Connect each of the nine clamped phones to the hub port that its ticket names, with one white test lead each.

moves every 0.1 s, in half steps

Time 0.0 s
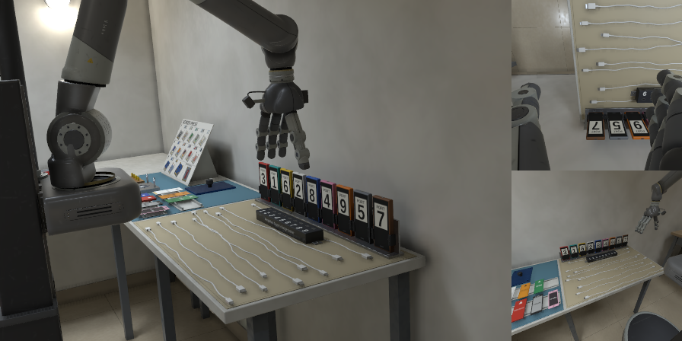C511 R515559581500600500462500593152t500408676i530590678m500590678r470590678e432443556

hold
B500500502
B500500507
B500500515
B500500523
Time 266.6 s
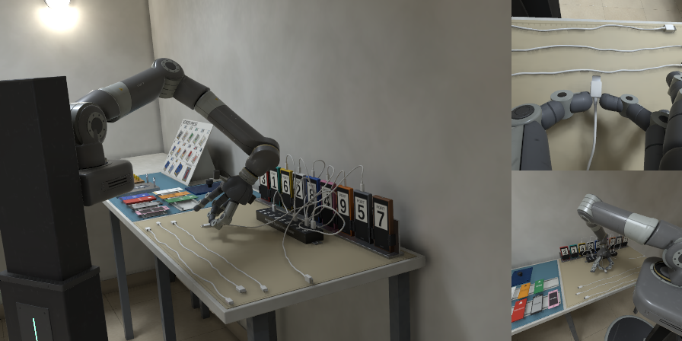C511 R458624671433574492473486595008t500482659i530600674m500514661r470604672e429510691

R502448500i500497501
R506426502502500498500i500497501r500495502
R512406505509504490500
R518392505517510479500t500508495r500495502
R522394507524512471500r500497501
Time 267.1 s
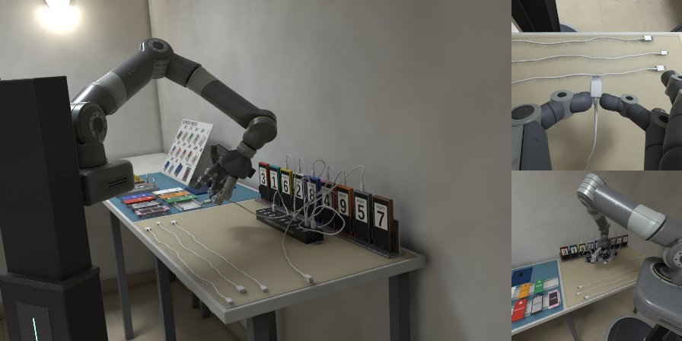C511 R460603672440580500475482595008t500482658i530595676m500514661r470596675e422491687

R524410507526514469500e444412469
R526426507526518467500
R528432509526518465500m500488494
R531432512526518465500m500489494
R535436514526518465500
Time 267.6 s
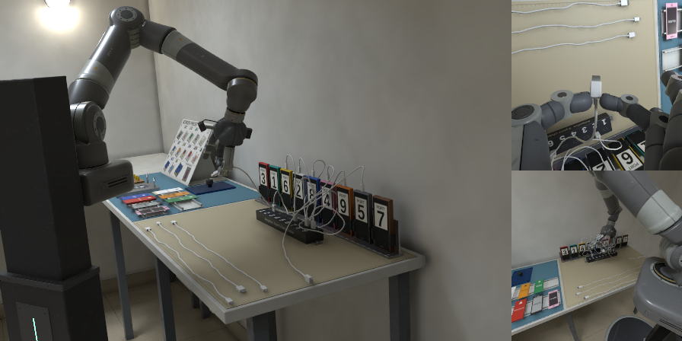C511 R469581675471591529482465592008t500482658i530595676m500514661r470594676e406469677

R543438516524518465500e448456469
R547438519522520465500m500488494e447466475
R553440523522522463500e449472477
R561440525522520463500t500510494m500485492e455478482
R571442528520522463500t500511493m500483490e462488490
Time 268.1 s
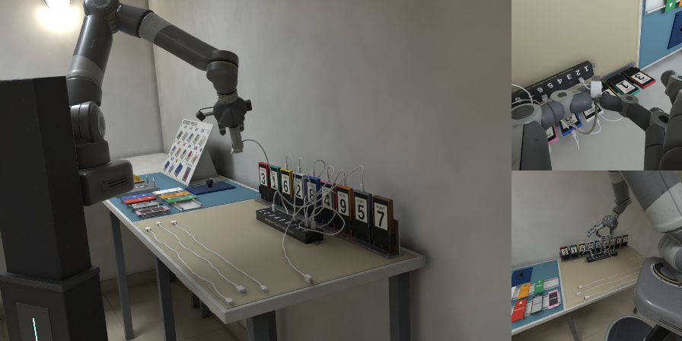C511 R484564681509586550484452586008t500482658i530595676m500514661r470594676e392460670

R580442532518522461500t500513492m500481489e466500502
R588442535514522461500t500514491m500479487e475510515
R598442535510520462500t500515490m500477485e489522527
R607444530506518464500
R613446520500514466500
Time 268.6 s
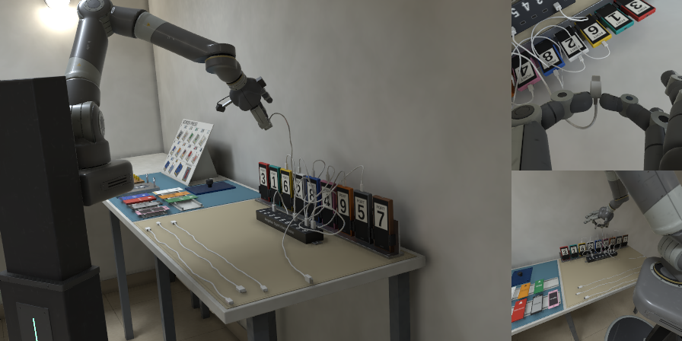C511 R510547689547570553483448584008t500482658i530595676m500514661r470594676e388463674

R595462493496510470500
R558488459491506474500e518530529
R525532447485500477500e512540537
R502586464481496481500e511560551
R491622481477494483500e513578559
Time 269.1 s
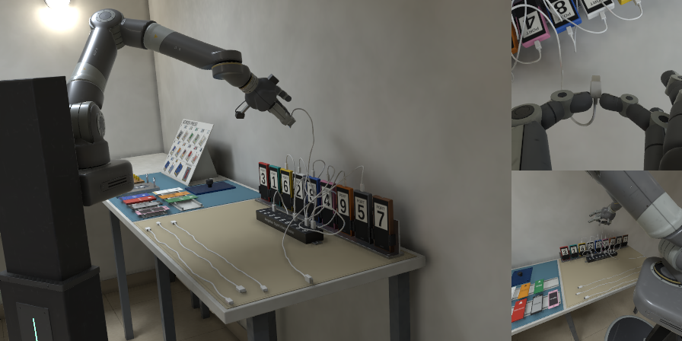C511 R524547682563563546476460588008t500482658i530595676m500514661r470594676e394474683

R489634487475490485500e515590563
R489630487475486487500t500514491i500499500m500479487e521598557
R489628487475482489500t500515490m500477486e523602551
R488630491478484491500t500514491m500479487e524600543
R490630493486488495500t500515490m500477486e530598534
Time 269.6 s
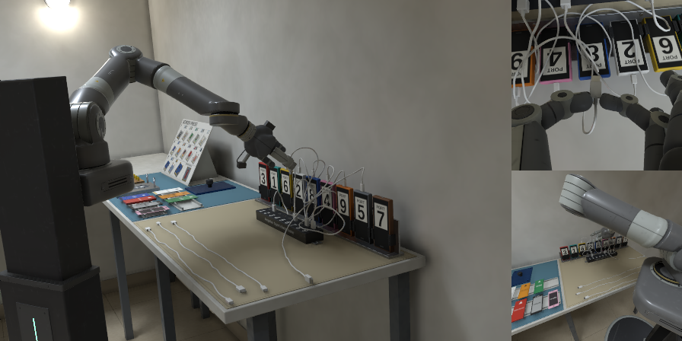C511 R521587678566565539459487590008t500482658i530594676m500514661r470594676e400500698

R490620493492494498500m500477485e527590523
R492604494i500501500e519576517
R490582495
R494560498500498500500
R496542498t500514491i500499501m500479487
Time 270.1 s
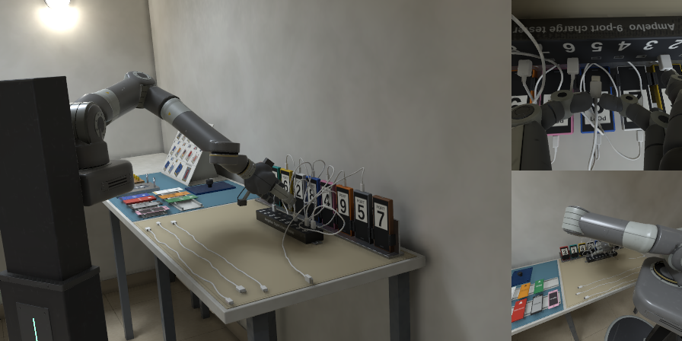C511 R519613677565565539456491589008t500482658i530595676m500514661r470594676e406519702

R498524500t500511493i500497501m500484491r500498501
R498512500t500508496m500487493r500497501
R500504500i500499500r500499501
Ri500501500
Rr500501500
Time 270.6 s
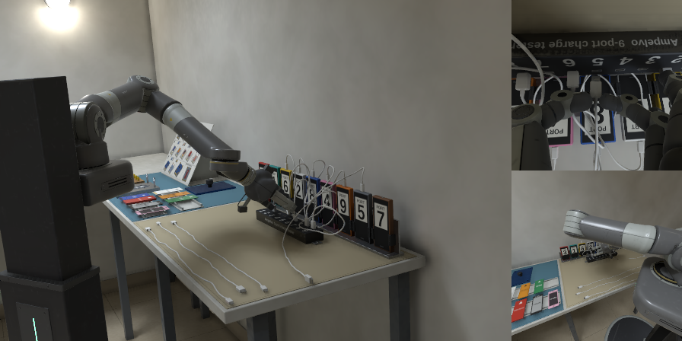C511 R519617677565565539456491589008t500482659i530593677m500513661r470593677e407522702

hold
R500502500498498500500
R500504502496496500500i500501499m500488493r500501499
R500506504498494498500
R500508502t500507496
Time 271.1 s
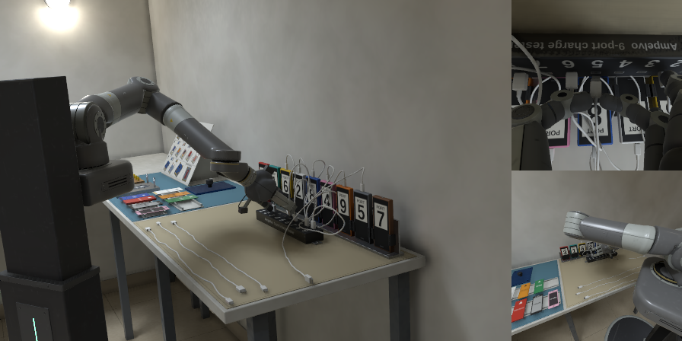C511 R519618677564565540453492588008t500482659i530594676m500513661r470594676e407523702

R500508500m500488494
R500506498502500502500
hold
R500502500502500502500
hold
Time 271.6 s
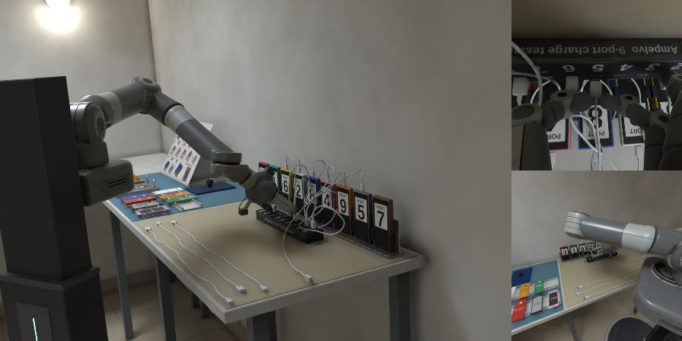C511 R519619677564566541453491588008t500482659i530594676m500513661r470594676e408523702

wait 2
R500502500
R500502502498498500500
R502502502496498506500m500489494
R502502502491500514500e498490500
R502500502485502519500
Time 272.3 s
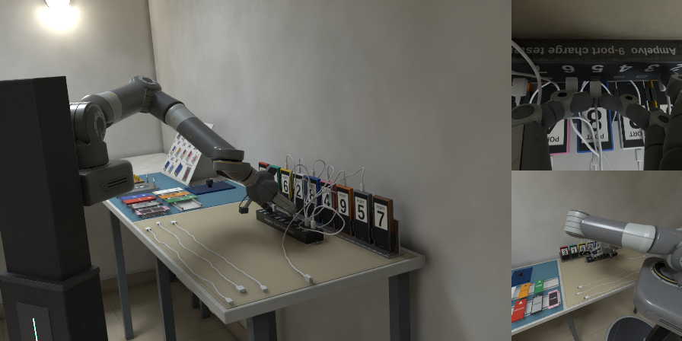C511 R519619677560570539453491588008t500482659i530594676m500513661r470594676e409522702

R502500504481502523500m500488493
R502500504479502525500m500489494
R502500502479502525500t500508496m500487493
R504498504479502525500t500509495m500486492
R504498504479502525500t500510494m500484490e512490495
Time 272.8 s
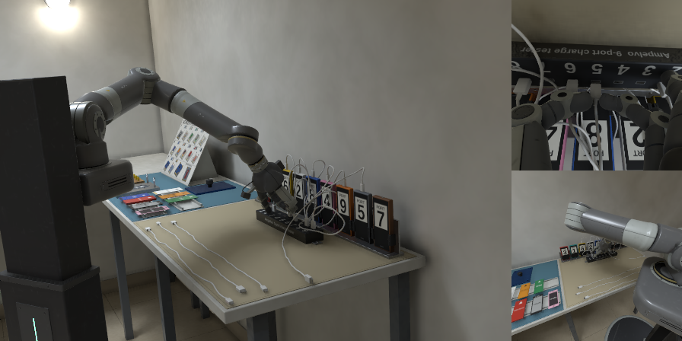C511 R519619678542588523456498590008t500482659i530594676m500513661r470594676e410515700

R504500504479502525500t500511493m500482489
R504500504479502527500t500512493m500481488
R502500504481502527500t500513492m500480488
R504500504483502527500
R504500504482500529500
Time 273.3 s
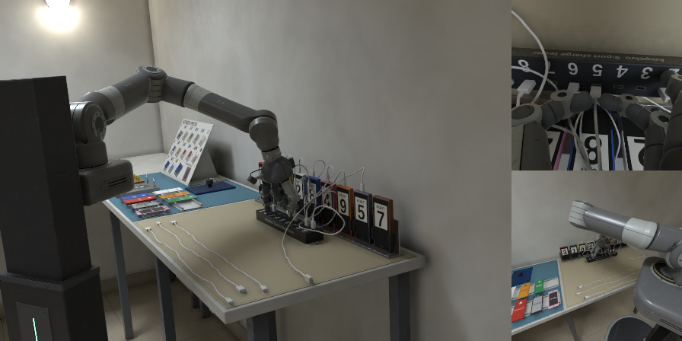C511 R519619678522597507457504590008t500482659i530594676m500513661r470594676e417514698

R504502502485500527500
R502502502491500518500
hold
hold
R500506502t500515491i500501500m500477486r500501500
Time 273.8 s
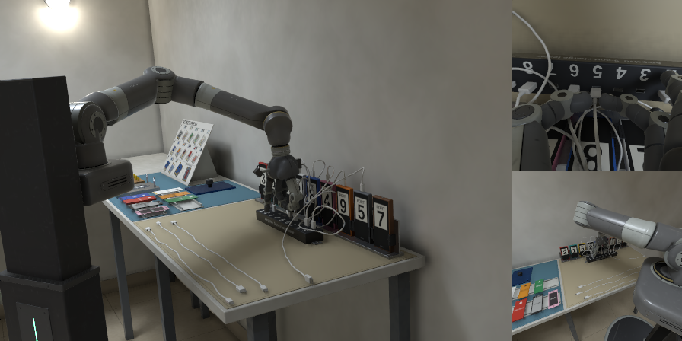C511 R519619678507600498457505590008t500482659i530594676m500513661r470594676e423516695

R500510502t500518489m500474483
R498516502502498502500m500473482
R496520502i500499500
R494522502504500502500r500499500
R494526502
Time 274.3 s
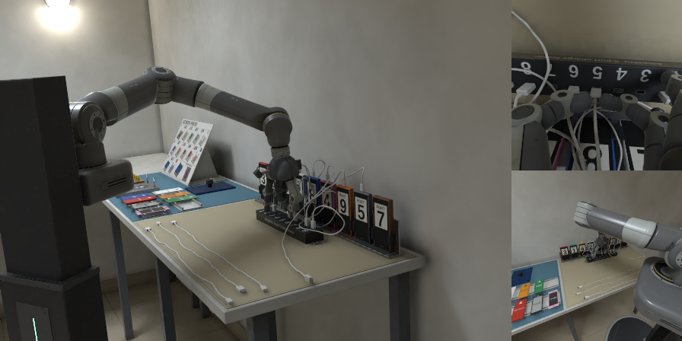C511 R519620678507600499457504590008t500482659i530594676m500513661r470595676e424516695

R496526502504500504500
R498526502
R500526504
R502526504
R502520504
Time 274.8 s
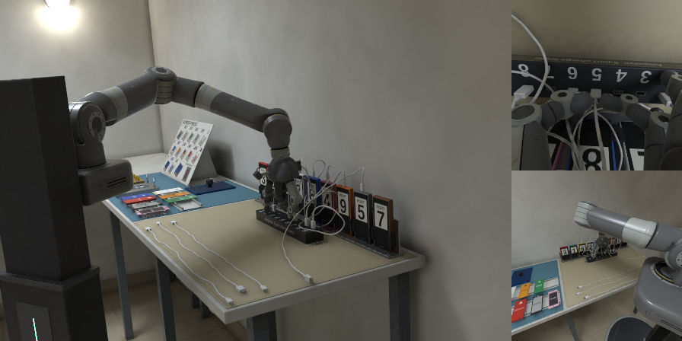C511 R519621678507600500457503590008t500482659i530594676m500513661r470594676e424516695

R500516504504498504500
R498510502
R498506502
hold
hold
R498504502t500517489i500503499m500475483r500503499
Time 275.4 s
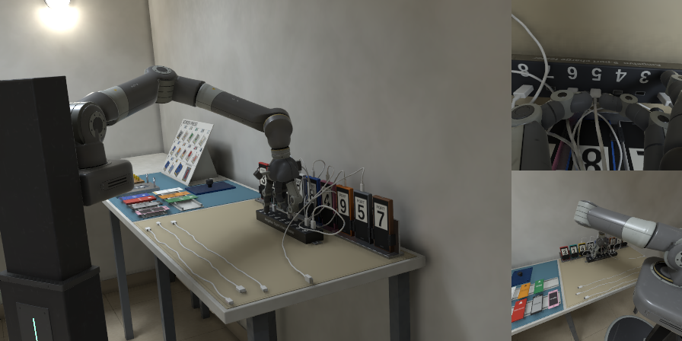C511 R519621678506600500456502590008t500482659i530594676m500513661r470594676e424515695

R498500502t500509494i500512494m500487491r500515493
R498496502502500502500t500500498i500522488m500501497r500518490
R498488502t500496499i500521487m500507499r500521487e500500500
R500478502i500516489m500507499r500516489e500492498
R502466502t500495500i500512491r500513490
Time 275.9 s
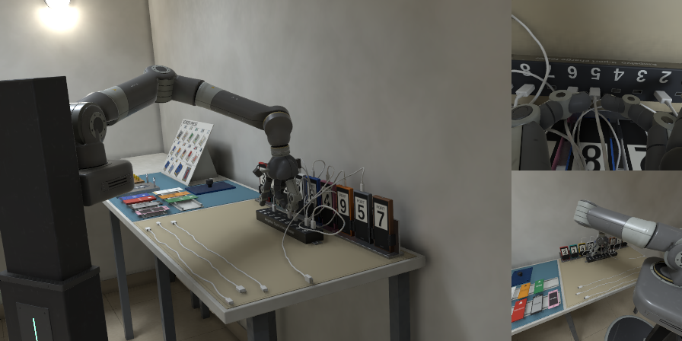C511 R518618678505600501456502590014t500480658i530617663m500517660r470618663e424514695

R500450500
R498440500t500499499
R498428500
R496418500t500501500
R498412500e485456489
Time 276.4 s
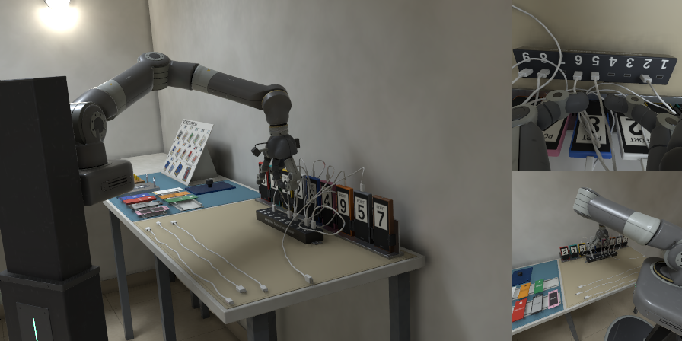C511 R518600678505600501456501590019t500478657i530625657m500520660r470623658e421503693

R496410498e487460489
R492424496e485460489
R488442493
R486466493
R488482493
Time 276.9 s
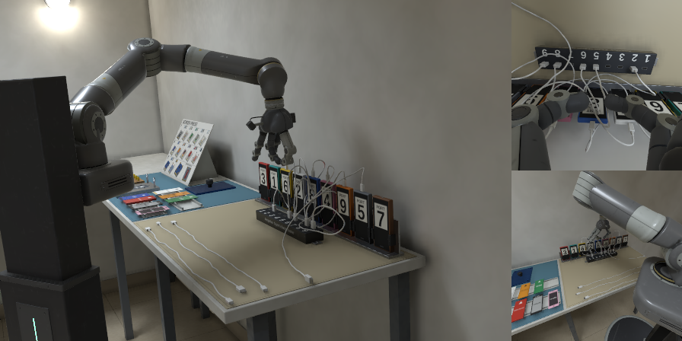C511 R515582677505600501456501590018t500478658i530625657m500520660r470623658e416493690

R492492498
hold
hold
hold
hold
R489492475
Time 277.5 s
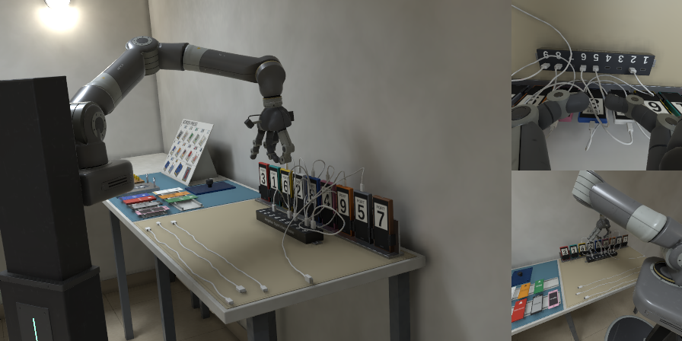C511 R514581677505600501456501590018t500478658i530625657m500520660r470623658e415492690

R479486445
R483490407
R494498380498498500500e525492485
R505508372494488506500e545508486
R508514382487476509500e555520487
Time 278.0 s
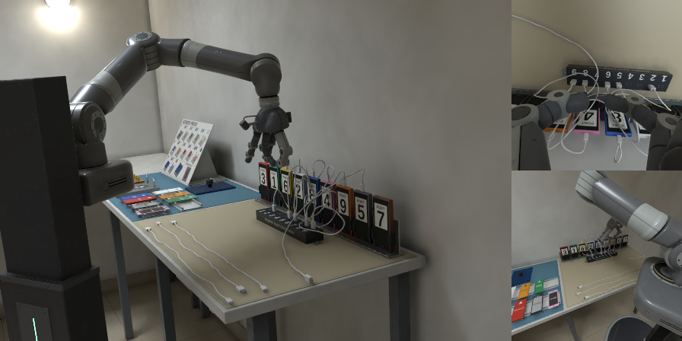C511 R511580651504600500452502588018t500478658i530625657m500520660r470623658e419489687

R509516402481466511500e549528491
R510516420477460511500
R510516428475458513500
R512518431475458513500
R512520431477458513500
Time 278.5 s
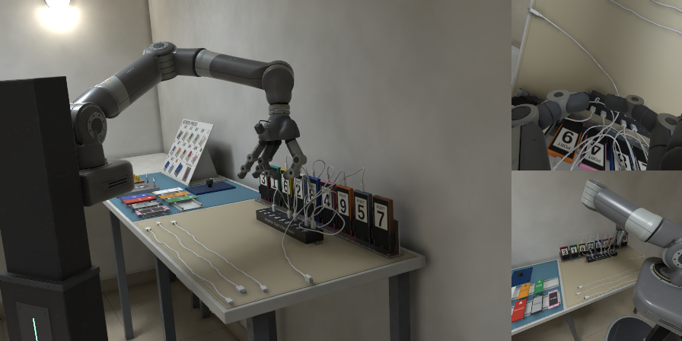C511 R514584627496598480423509563018t500478658i530625657m500520660r470623658e430499685

R512522433477458513500
R512524433477458511500
R510526432477458511500
R510528432477458511500
R510530434477458511500e509564513
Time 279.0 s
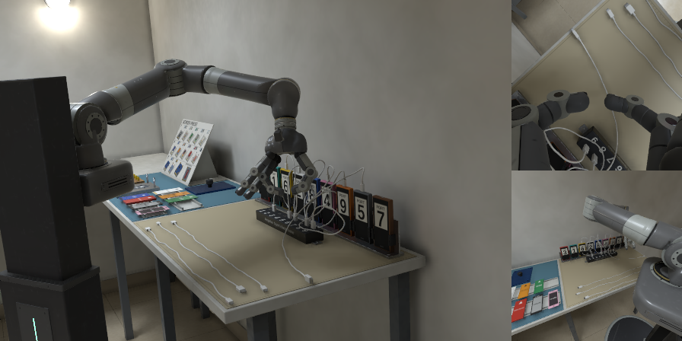C511 R517591607496591459404507525018t500478658i530625657m500520660r470623658e436512687

R511534437477458511500
R511538439477458511500
R509540440477458511500
R509544440477458511500
R509554444477458511500
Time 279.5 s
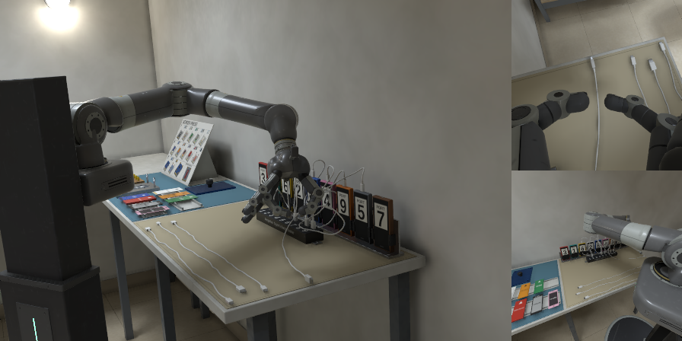C511 R519600591505582443401497488018t500478658i530625657m500520660r470623658e438529689

R509562444477460511500
R509572452484470507500
R506578462490482503500
R503568478496490500500
R500548492e502534494
